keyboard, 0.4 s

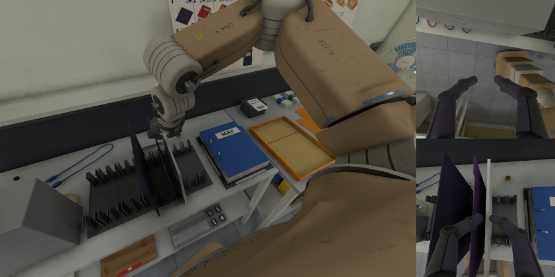R -144 372 371, -32 86 40, 90 14 42, 13, tips 0 -15 146, 0 15 147. L -507 258 -83, 0 100 0, 80 0 60, 30, tips 0 24 146, 0 -23 147. Base. Head -37 46. Camera 606, 0 72 69, 100 0 0

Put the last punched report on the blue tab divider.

R> f26 w1 k1 j1 x8 thumb 0 2 -1 index 0 -5 -2
